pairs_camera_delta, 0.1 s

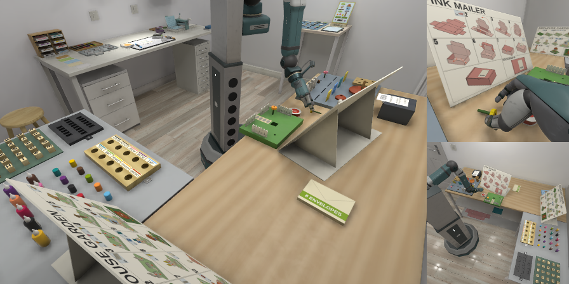R 455 -166 1038, 60 74 31, -33 58 -74, 21, tips 15 22 124, 15 72 125, 6 44 74. Base. Camera 1357, -2 -79 -62

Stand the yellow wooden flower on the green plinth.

position x=+0 y=+12 z=+9 grip=+1 thumb thumb_x=+0 thumb_y=+0 thumb_z=+0 index index_x=+0 index_y=-1 index_z=+0 middle middle_x=+0 middle_y=+0 middle_z=+0 | base forward=+0 left=+0 turn_left=+0.0
